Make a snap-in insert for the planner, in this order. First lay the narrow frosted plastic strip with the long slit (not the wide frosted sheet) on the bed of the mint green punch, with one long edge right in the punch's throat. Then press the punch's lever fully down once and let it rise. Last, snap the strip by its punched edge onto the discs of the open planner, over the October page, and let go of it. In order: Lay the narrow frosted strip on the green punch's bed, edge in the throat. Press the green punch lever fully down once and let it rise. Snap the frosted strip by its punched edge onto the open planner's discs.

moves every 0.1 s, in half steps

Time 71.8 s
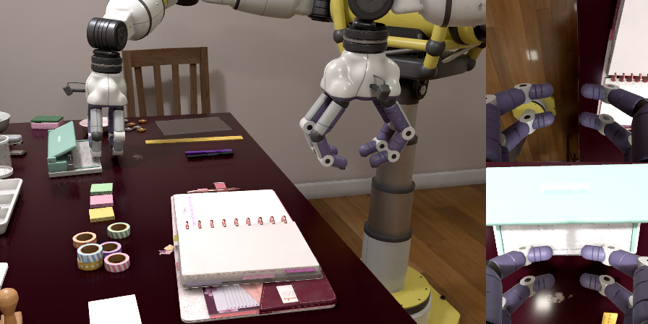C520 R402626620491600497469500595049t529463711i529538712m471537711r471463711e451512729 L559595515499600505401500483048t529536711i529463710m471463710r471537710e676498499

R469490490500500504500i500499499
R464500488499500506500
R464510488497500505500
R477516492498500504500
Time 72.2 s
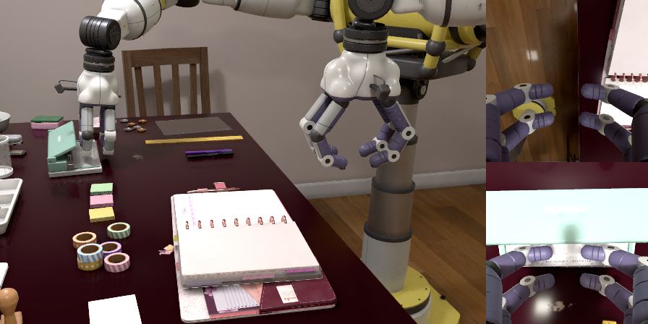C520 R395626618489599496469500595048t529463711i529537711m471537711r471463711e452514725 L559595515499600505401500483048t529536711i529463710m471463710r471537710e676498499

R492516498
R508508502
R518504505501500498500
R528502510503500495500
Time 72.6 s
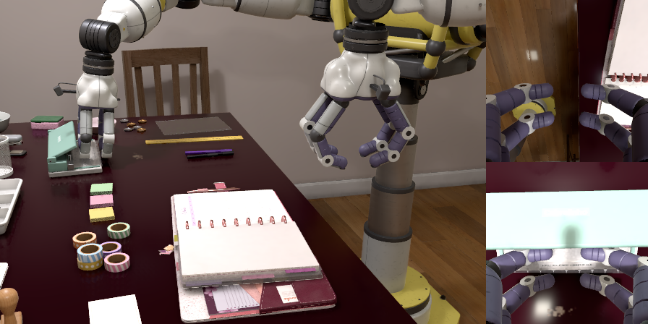C520 R395627618488599496469500595048t529463711i529536710m471537711r471463711e452514725 L559595515499600505401500483048t529536711i529463710m471463710r471537710e676498499

R538502513503500490500e499490511
R538502513504500488500
R534502513505500487500i500501501
R528504510505500487500
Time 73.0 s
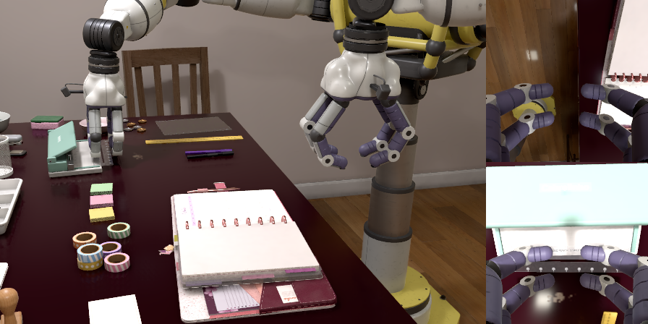C520 R402627620494600498469500595048t529463711i529536710m471537711r471463711e452513727 L559595515499600505401500483048t529536711i529463710m471463710r471537710e676498499

R527506510505500487500
R525512509504500488500
R521516507i500501502
R520520508502500492500
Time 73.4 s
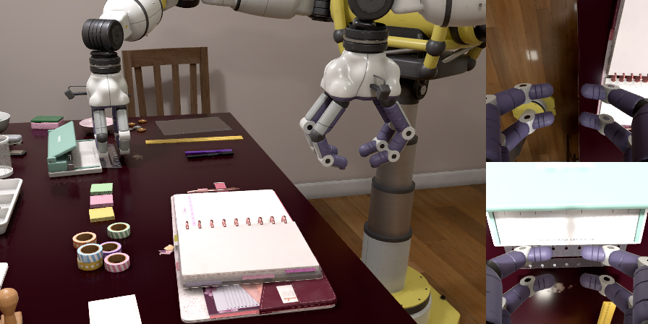C520 R407628622501600500469500595048t529463710i529537711m471537711r471463711e452514727 L559595515499600505401500483048t529536711i529463710m471463710r471537710e676498499

R515512506i500500501
R508506502502500496500i500499499
R504508500
R500508500501500498500
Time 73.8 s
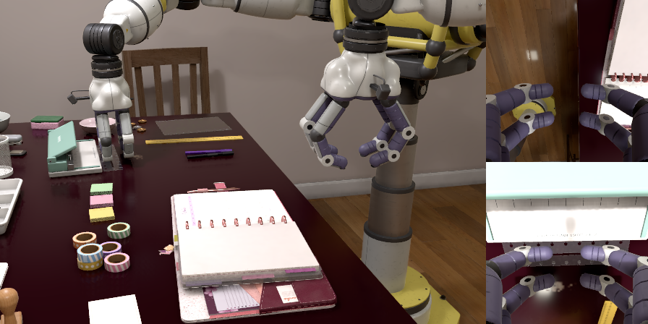C520 R410630623503600501469500595048t529463711i529536710m471537711r471463711e451515726 L559595515499600505401500483048t529536711i529463710m471463710r471537710e676498499

hold
hold
Ri500501501
hold
hold
hold
Ri500502501
hold
hold
hold
Ri500502502
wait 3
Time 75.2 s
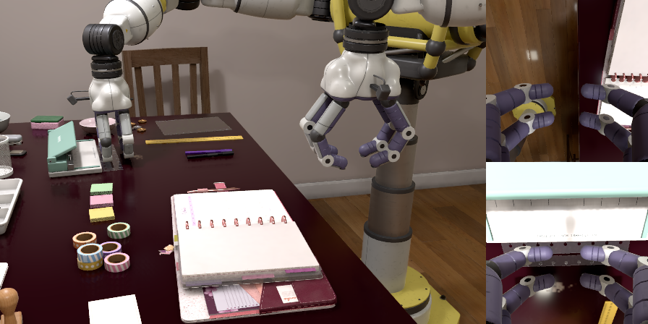C520 R409630622503600501469500595048t529463711i529536710m471537711r471463711e451516726 L559595515499600505401500483048t529536711i529463710m471463710r471537710e676498499

R517506507
R535506514i500503502
R547506518
R550506517
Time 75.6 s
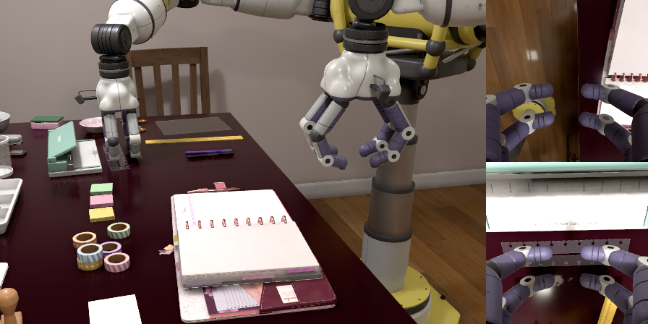C520 R415630624502600501469500595048t529463711i529537710m471537711r471463711e451514730 L559595515499600505401500483048t529536711i529463710m471463710r471537710e676498499

R548506516
R544506514
R528506510
hold
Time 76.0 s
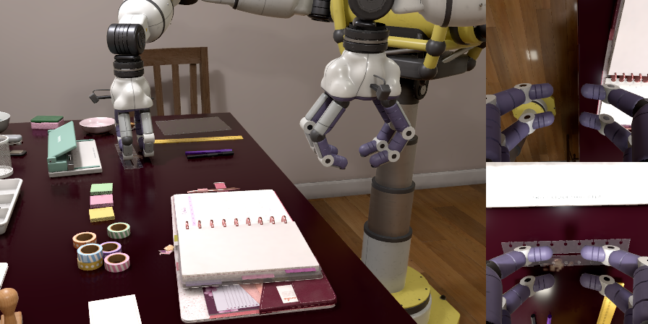C520 R423630627502600501469500595048t529463711i529537710m471537711r471463711e450512735 L559595515499600505401500483048t529536711i529463710m471463710r471537710e676498499

hold
hold
hold
hold
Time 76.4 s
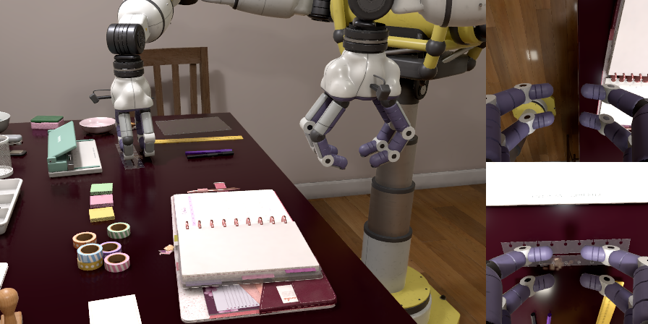C520 R423630627503600501469500595048t529463711i529537710m471537711r471463711e450512735 L559595515499600505401500483048t529536711i529463710m471463710r471537710e676498499

R500484500499502497500
R500462500499508497500e503474504
R496456498500532500500i500501500e504470502
R496468498502558501500i500499499e504478497
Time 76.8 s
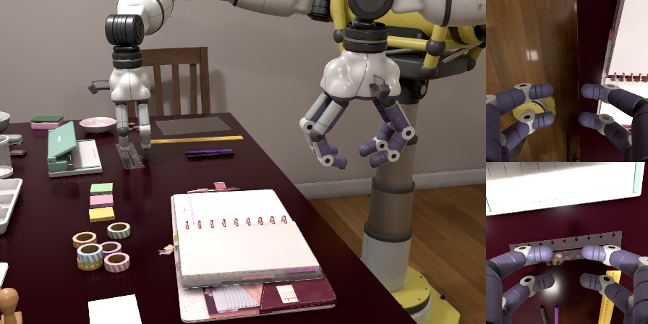C520 R423623627503600500484500599050t529463711i529539712m471537711r471463711e450508736 L559595515499600505401500483048t529536711i529463710m471463710r471537710e676498499

R495488497503572499500i500498499e504486493
R493494496502574501500
R493492496502572501500
R493492496502572501500
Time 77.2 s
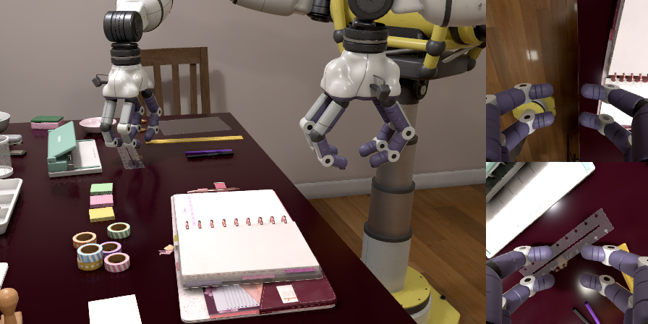C520 R422622626503600500538499592049t529463711i529537711m471537711r471463711e451505735 L559595515499600505401500483048t529536711i529463710m471463710r471537710e676498499

R492496498501574503500
R493496496501570503500e506480494
R494494494501570503500
R493492496502572501500
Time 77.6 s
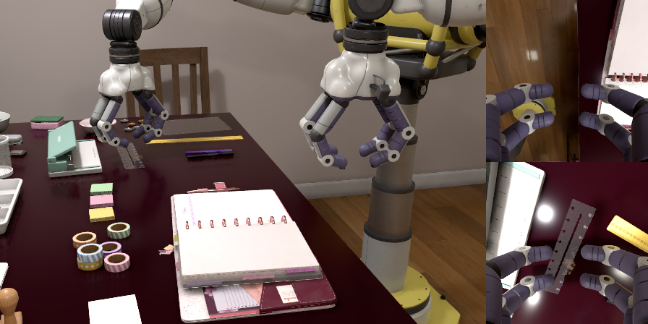C520 R420621625501600500580499560049t529463711i529537711m471537711r471463711e452502733 L559595515499600505401500483048t529536711i529463710m471463710r471537710e676498499

R495494497500566500500
R495496497499554502500
R498498499500530500500
R501500498502510501500
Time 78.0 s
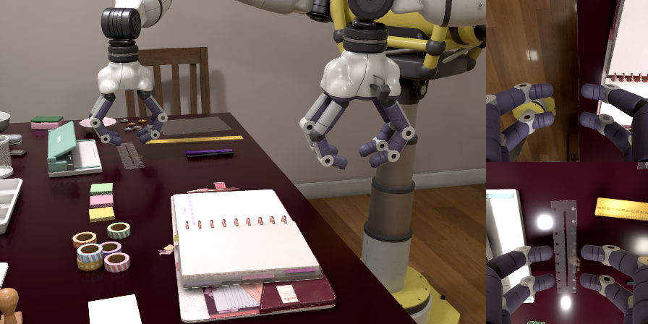C520 R419620625501600500595499531049t529463711i529537711m471537711r471463711e453500732 L559595515499600505401500483048t529536711i529463710m471463710r471537710e676498499

hold
R500500500500498500500
R499504502
R496524503500498500500
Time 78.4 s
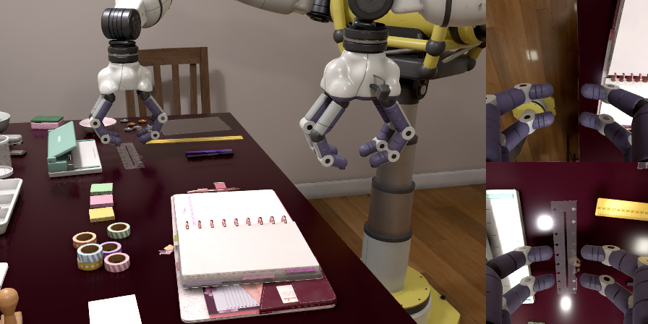C520 R419621625500600500595499531049t529463711i529537711m471537711r471463711e453500732 L559595515499600505401500483048t529536711i529463710m471463710r471537710e676498499

R495544502500496500500
R495552502
R496542500
R500526500e500506496
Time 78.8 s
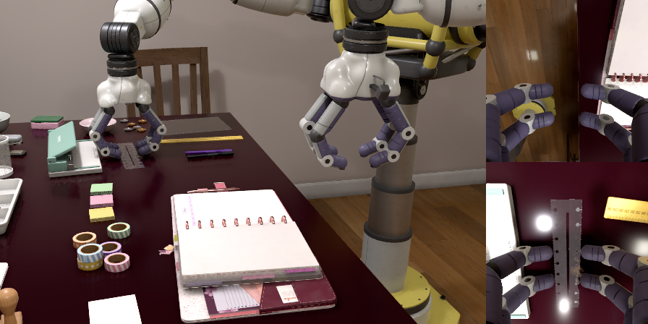C520 R418629625501600501594499533049t529463711i529537711m471537711r471463711e452505730 L559595515499600505401500483048t529536711i529463710m471463710r471537710e676498499

R500516500
R500508500
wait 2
R500510500
Rt500505500i500495500m500495500r500505500
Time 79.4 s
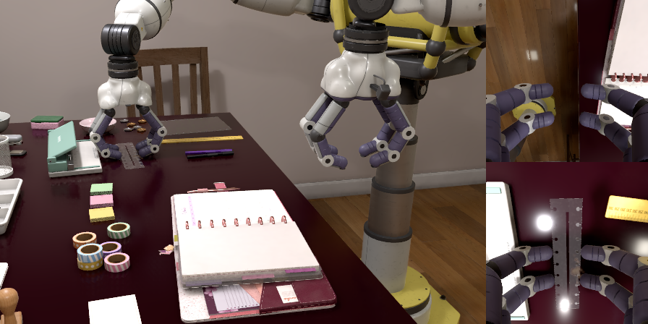C520 R418631625500600500595500533048t529463711i529537710m471537710r471464710e452505730 L559595515499600505401500483048t529536711i529463710m471463710r471537710e676498499

hold
Ri500495500m500495500
R501510503t500499500i500499500m500499500r500501500
Rt500501499i500497499m500497499r500503499
Ri500496498m500496498r500504498
Rt500502499
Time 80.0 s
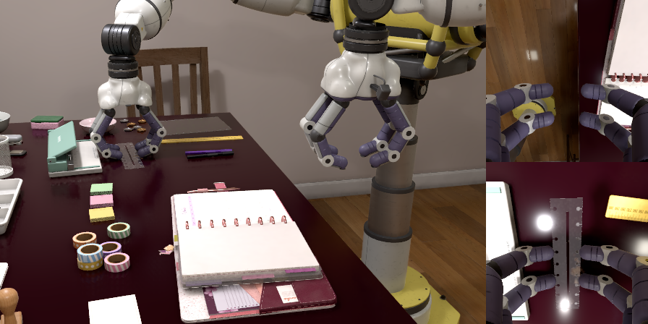C520 R418631625500600500595500533043t529466710i529534710m471534710r471466710e452505730 L559595515499600505401500483048t529536711i529463710m471463710r471537710e676498499

R499510502500498500500
hold
R501510503500500500500
hold
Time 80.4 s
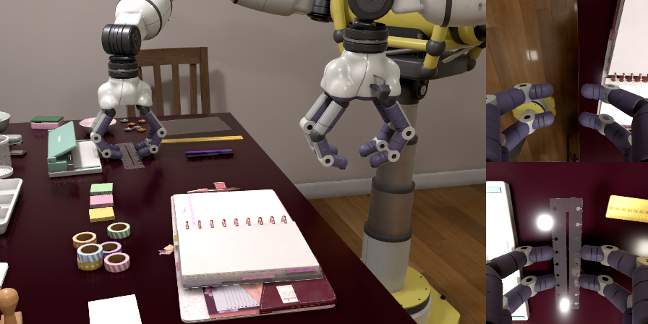C520 R418631625500600500594500533043t529465710i529534710m471534710r471466710e452505730 L559595515499600505401500483048t529536711i529463710m471463710r471537710e676498499

hold
R499496502
R499478502
R500446500
R504420497500498500500i500496499
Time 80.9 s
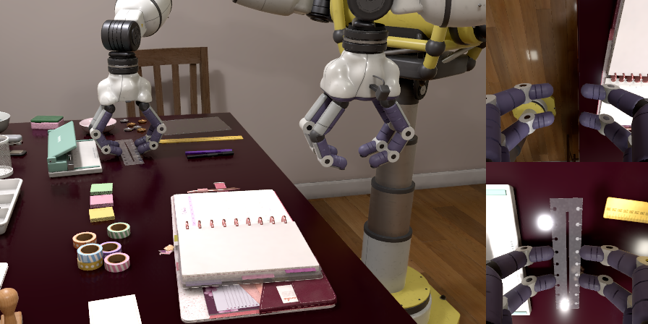C520 R418626625500600500594500533043t529465710i529534710m471534710r471466710e452503731 L559595515499600505401500483048t529536711i529463710m471463710r471537710e676498499

R517412480500490500500
R538422459501480498500
R564446430503468499500e520472445
R582470412503458499500e524484424
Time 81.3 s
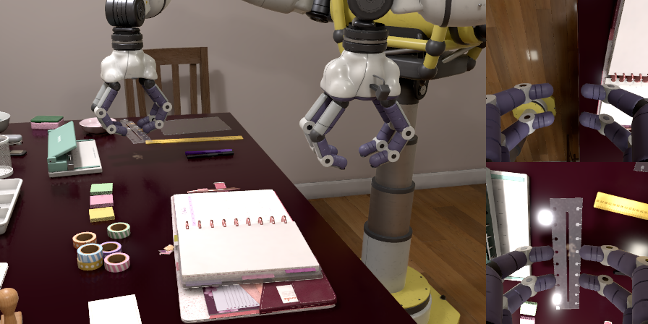C520 R425610618500600499589500545043t529465710i529534710m471534710r471466710e454496728 L559595515500600505401500483048t529536711i529463710m471463710r471537710e676498499

R593490400502452501500e527494415
R593498400502452501500
R593500400500452500500
R593498400498452499500
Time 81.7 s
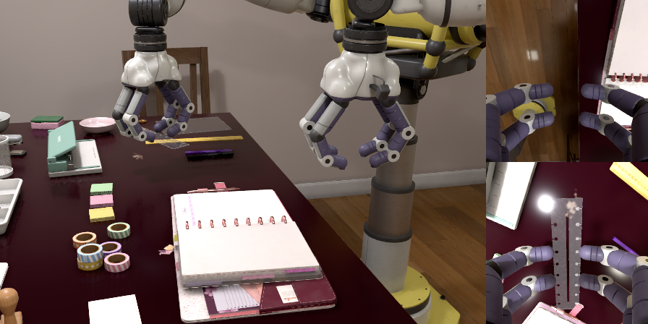C520 R444609597500600501568499573043t529465710i529534710m471534710r471466710e460496710 L559595515500600505401501483048t529536711i529463710m471463710r471537710e676498499

R594498398498452499500
R593498400497452501500e542510411
R593498400497454501500e548510412
R593496400497454501500e553514413
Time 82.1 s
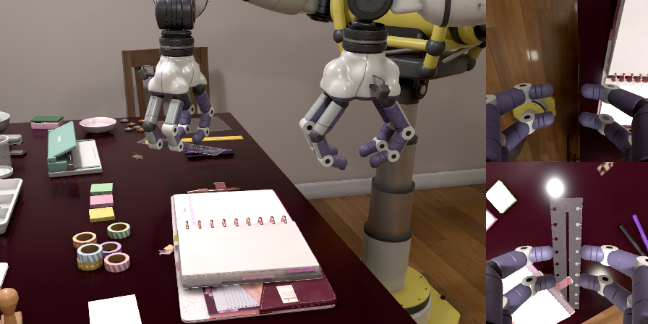C520 R464608576500600501538499592043t529465710i529534710m471534710r471466710e470499690 L559595515500600505401501483048t529536711i529463710m471463710r471537710e676498499

R591498401497454501500e556518414
R591498401497452501500
R590498403497454501500
R588504402497456501500
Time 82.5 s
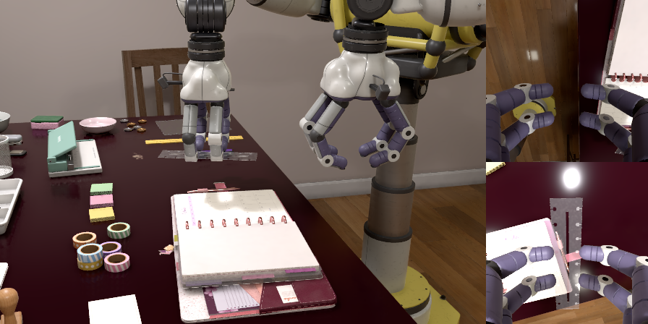C520 R483607556501600501504499600043t529465710i529534710m471534710r471466710e484504671 L559595515500600505401501483048t529536711i529463710m471463710r471537710e676497499

R572518402496462503500
R548534412496472503500
R523546431495484502500
R501548451
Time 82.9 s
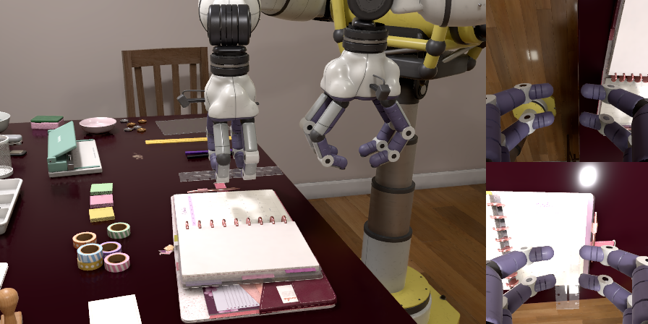C520 R495613538502600502482498598043t529465710i529534710m471534710r471466710e502515653 L559595515500600505401500483048t529536711i529463710m471463710r471537710e676498499

R491530475
hold
R494500499
hold
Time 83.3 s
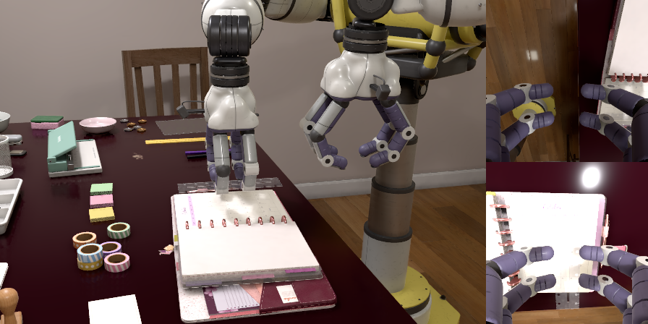C520 R494617534500600500482500598043t529465710i529534710m471534710r471466710e505519651 L559595515499600505401500483048t529536711i529463710m471463710r471537710e676498499

hold
hold
R497500501
R496500500
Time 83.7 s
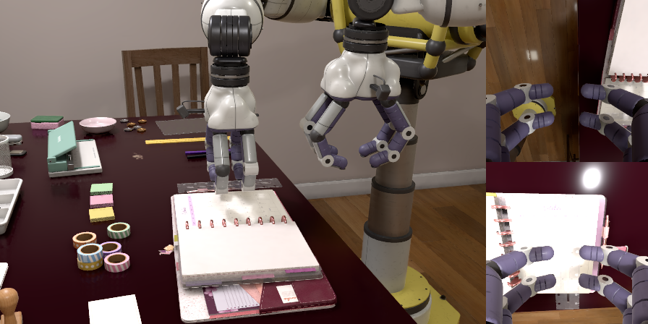C520 R494617534500600500482500598043t529465710i529534710m471534710r471466710e504518651 L559595515499600505401500483048t529536711i529463710m471463710r471537710e676498499

hold
hold
hold
R498518499500502500500
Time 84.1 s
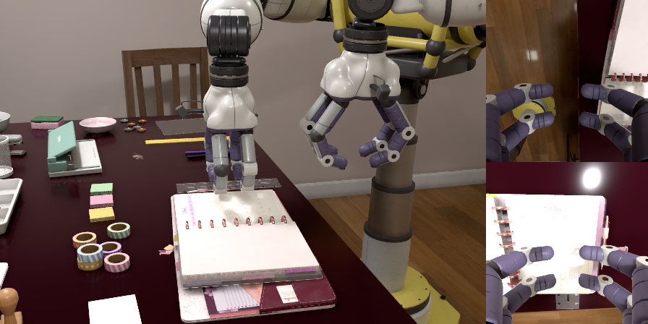C520 R494617534500600499482501598043t529465710i529534710m471534710r471466710e504519651 L559595515499600505401500483048t529536711i529463710m471463710r471537710e676498499

R497534496
R499546497502502501500
R499542497
R500532500
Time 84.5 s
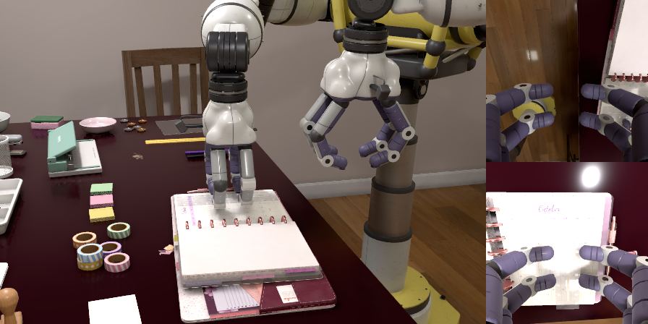C520 R493626534500600501484499599043t529465710i529534710m471534710r471466710e507524649 L559595515499600505401500483048t529536711i529463710m471463710r471537710e676498499

R498520499
R496508498
hold
hold
hold
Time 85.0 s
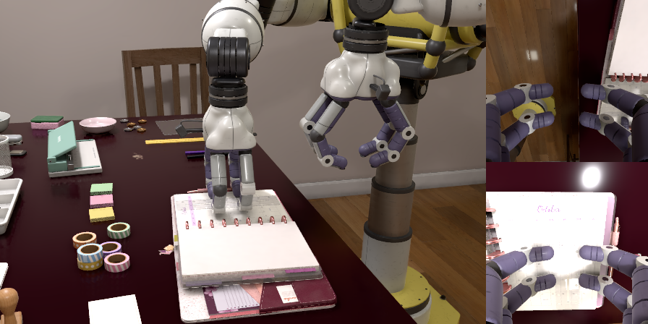C520 R493628534500600500484500599043t529465710i529534710m471534710r471466710e507525649 L559595515499600505401500483048t529536711i529463710m471463710r471537710e676498499

hold
R502500501
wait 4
R500502500
hold
hold
Rt500501500i500498500m500498500r500502500
Rt500500499i500499500m500499500r500501500
Rt500498500i500502500m500502500r500498500
Rm500502500
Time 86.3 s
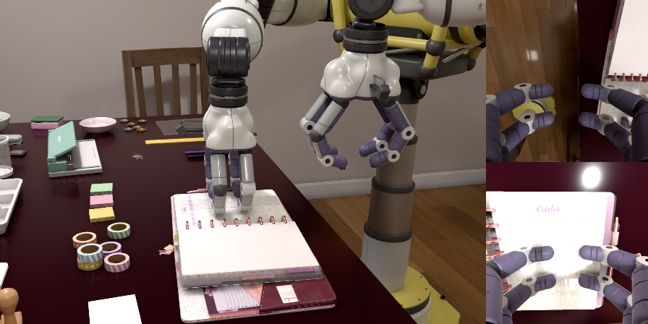C520 R493628534500600500484500599045t529464710i529535710m471534710r471466710e507525649 L559595515499600505401500483048t529536711i529463710m471463710r471537710e676498499

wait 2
Ri500501501
Rm500502501r500499501
Rt500499500i500501501
Ri500502501r500498501
hold
R500492500
R500470500
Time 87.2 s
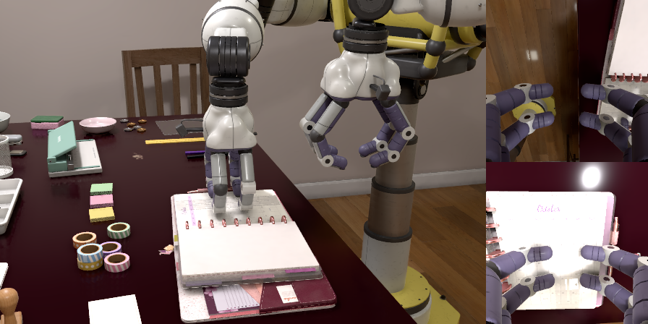C520 R493627534500600500484500599049t529463710i529537711m471537711r471463711e507525649 L559595515499600505401500483048t529536711i529463710m471463710r471537710e676498499

R497444505500502500500
R494428515i500499500
R481432540 L485504508
R466448573e417434572 L458514519
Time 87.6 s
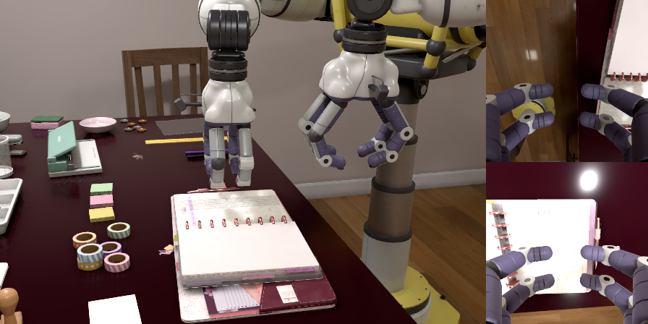C520 R492615537499600500485500599048t529463710i529537711m471537711r471463711e500516654 L558595515499600505401500483048t529536711i529463710m471463710r471537710e675498499

R452464599 L429524532e424504512
R447474612 L409528540e402504518
R448474615 L398532543e392506525
R448478615i500501500 L396534547e395512528
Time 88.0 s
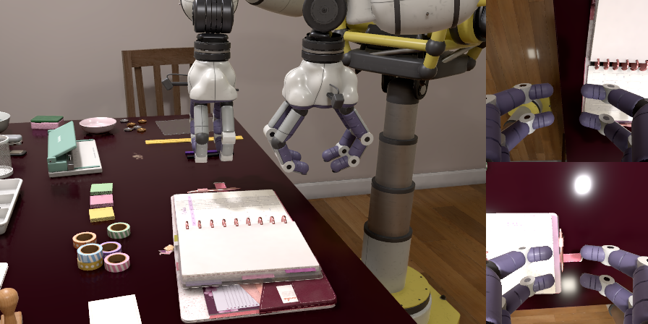C520 R481608562498600499484501599048t529463710i529536711m471537711r471463711e480502676 L538602524501600506401501483048t529536711i529463710m471463710r471537710e656499503

R448478615 L396534547e399512533
R448478615 L396532547498502504500
R446478616 L394532546
R446478616505500496500 L394534546
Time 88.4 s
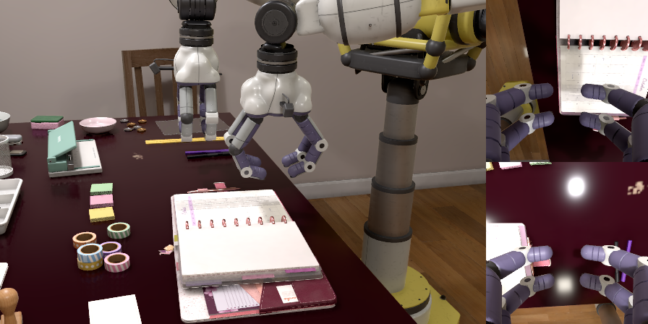C520 R470603585498600498484501599049t529463710i529537711m471537711r471463711e466495699 L516609534501600506401502484048t529536711i529463710m471463710r471537710e633503511

R451482605 L395534544
R462486584 L400536544
R475490557e486490544 L411540537
R489498526e497492514 L431550524
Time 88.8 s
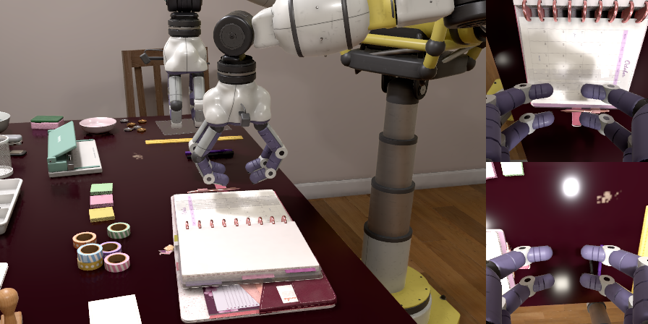C520 R464600600500600498484502599049t529463710i529537711m471537711r471463711e459493717 L498616542501600506401502484048t529536711i529463710m471463710r471537710e613511522

L454554510
L472554501
L486542497
L495526497
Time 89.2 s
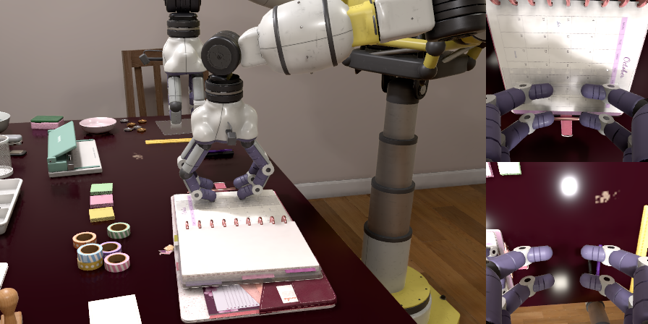C520 R463600601500600500484500599049t529463710i529537711m471537711r471463711e459492716 L491627543501600506401501484048t529536711i529463710m471463710r471537710e605518528

L500512496
hold
L501504498t500501500
Li500500501
hold
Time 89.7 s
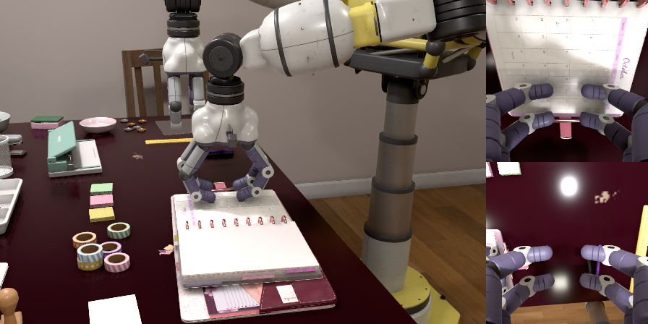C520 R463600601500600500484500599049t529463710i529537711m471537711r471463711e459492716 L491627543499600505401500484047t529537710i529464710m471463710r471537710e606518527

L503504499
L504504488t500501501i500499502
L506504472
L511504454i500498502
L513504446
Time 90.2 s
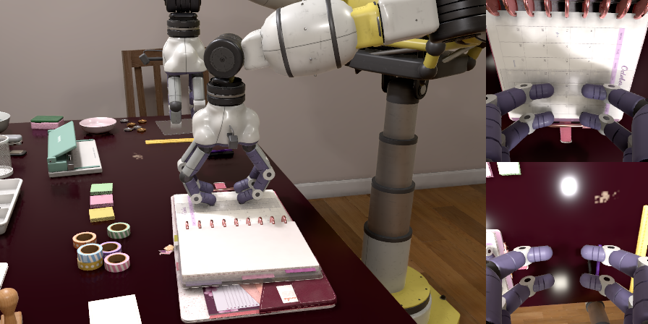C520 R463600601500600500484500599049t529463710i529537711m471537711r471463711e459492716 L492627539499600505401500484047t529537711i529465710m471463710r471537710e607518526

L513504441t500500501i500497502
L511506440
L510506442
L509506444
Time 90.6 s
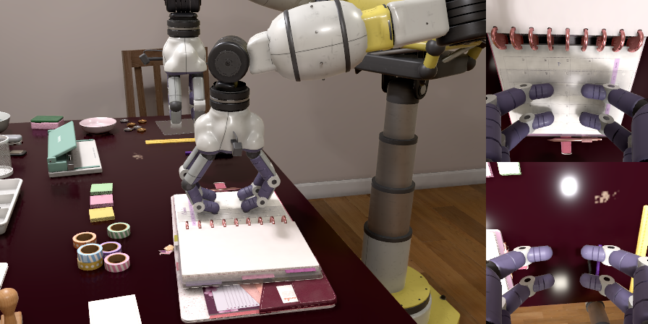C520 R463600601500600500484500599049t529463710i529537711m471537711r471463711e459492716 L494627527499600505401500484047t529537711i529464710m471463710r471537710e610520523

L508506459e507498495
L505506478i500497502e504496497
R499500502
Lt500501500
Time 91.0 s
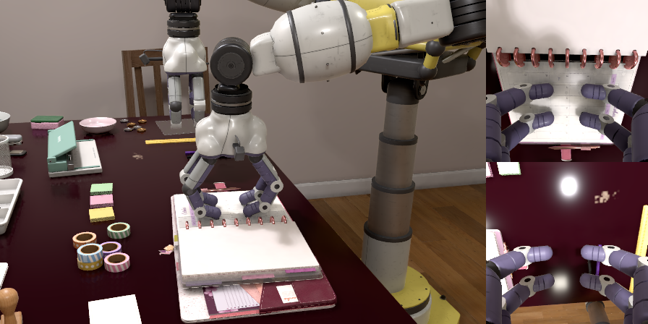C520 R463600601500600500484500599049t529463710i529537711m471537711r471463711e459492716 L495627522499600505401500484047t529536711i529464710m471463710r471537710e611519523

Li500497502
Li500496502
L501504498502502501500
L503504495
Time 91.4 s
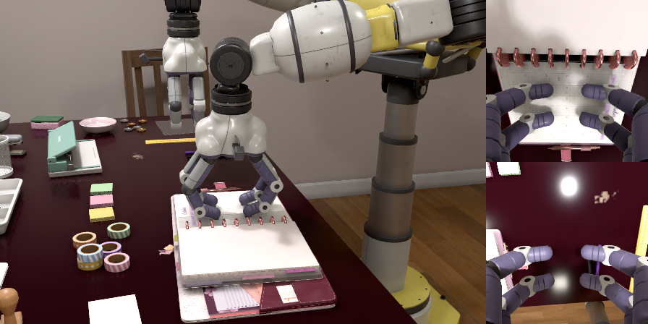C520 R463600601500600500484500599049t529463710i529537711m471537711r471463711e459492717 L495627522499600505401500485048t529537711i529463710m471463710r471537710e610519523

L502504492
L502504492
L502504492
L503504490t500499500
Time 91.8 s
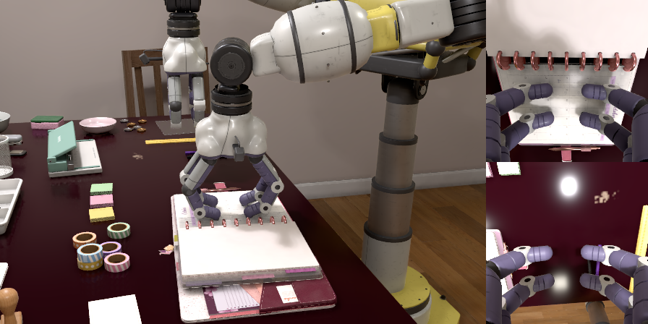C520 R463600601500600500484500599049t529463710i529537711m471537711r471463711e459492717 L495627521499600505401500485049t529537711i529462710m471463710r471537710e611519523

L503504490i500498502
L503504490
L500502500500500500500
hold
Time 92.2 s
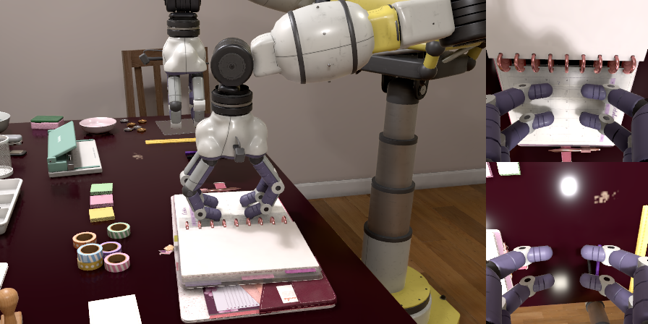C520 R463600601500600500484500599049t529463710i529537711m471537711r471463711e459492717 L495627520500600505401500485049t529536711i529462711m471463710r471537710e611520523

Li500499502
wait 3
L500506500
L498506499i500500501
hold
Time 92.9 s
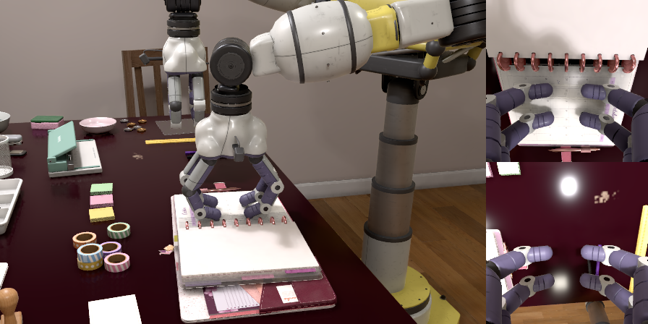C520 R463600601500600500484500599049t529463710i529537711m471537711r471463711e459492717 L495627520500600505401500485048t529536711i529462711m471463710r471537710e610520523

hold
hold
hold
Li500499501
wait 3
Lt500501500
hold
hold
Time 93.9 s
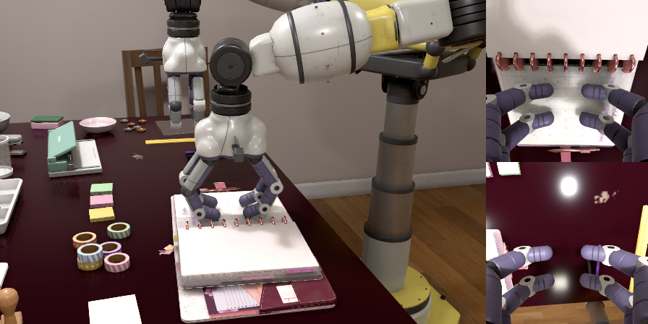C520 R463600601500600500484500599049t529463710i529537711m471537711r471463711e459492717 L495627520500600504401500485048t529537711i529464710m471463710r471537710e610520523

L503504499
L504504500i500498501
L505504498
hold
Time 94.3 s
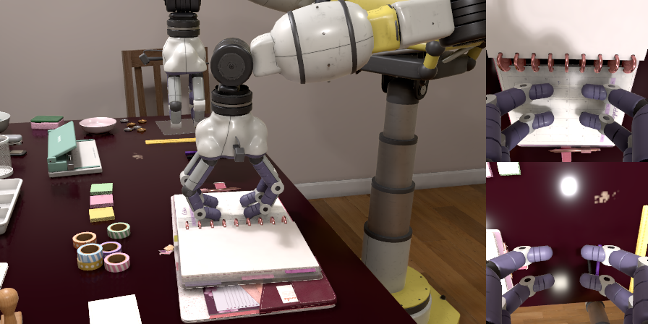C520 R463600601500600500484500599049t529463710i529537711m471537711r471463711e459492717 L495627520499600504401500485048t529537710i529464710m471463710r471537710e611519523

Li500497502
hold
Lt500499500
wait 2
L501504498
L502504496
L501504494i500497502
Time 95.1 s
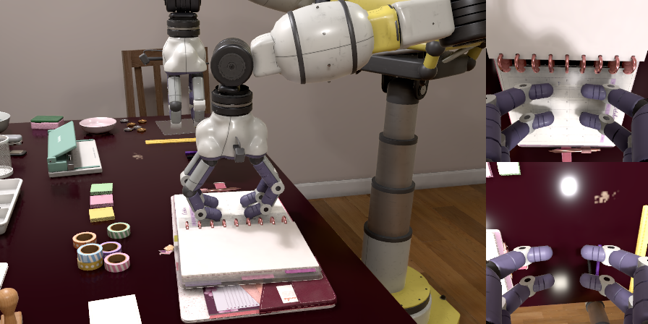C520 R463600601500600500484500599049t529463710i529537711m471537711r471463711e459492717 L495627519500600505401500485047t529536710i529463710m471463710r471537710e611520523

L502504492
L502504492
L502504492
L502504492
